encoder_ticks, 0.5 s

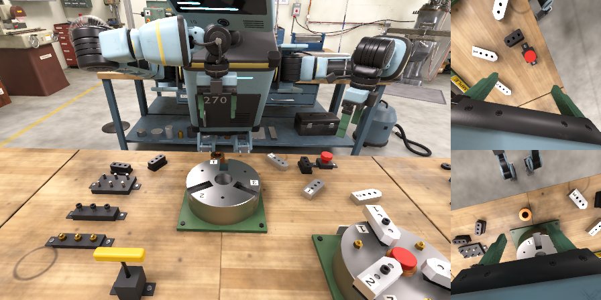R joints 139 23 -84 118 113 -93 99, 361 -47 192, 0 1 -100, 6 100 1, 83. L joints 132 71 -82 119 -76 105 -85, 411 347 170, 0 0 -100, -70 72 1, 110. Torso joints 377. Base. Camera 1016 -58 480, -84 5 -54, 5 100 2
3633,2315,1092,3388,3333,994,3180,83,3547,2853,1115,3407,1181,3247,1079,110,377,0,0,2048

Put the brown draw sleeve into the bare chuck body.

3530,2312,993,3446,3185,1074,3148,68,3549,2854,1116,3407,1182,3249,1080,110,376,0,0,2048
